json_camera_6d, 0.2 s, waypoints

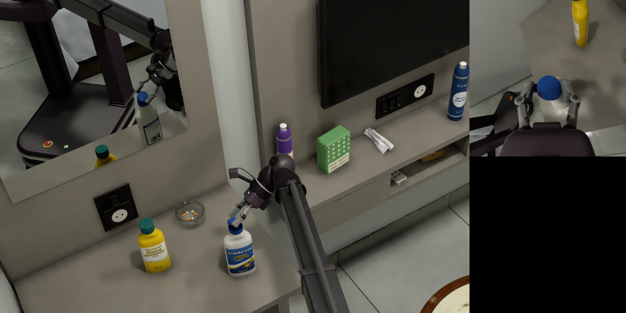R -1 171 1891, -66 73 18, -15 -36 92, 43. Camera 1661, -10 -71 -69
{"arm": {"position": [-0.001, 0.171, 1.891], "rotation": [-0.739, -0.577, -0.348, -0.153, -0.359, 0.921], "gripper": 0.043}}

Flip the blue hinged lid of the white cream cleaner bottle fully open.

{"arm": {"position": [-0.002, 0.171, 1.892], "rotation": [-0.739, -0.578, -0.347, -0.153, -0.358, 0.921], "gripper": 0.070}}
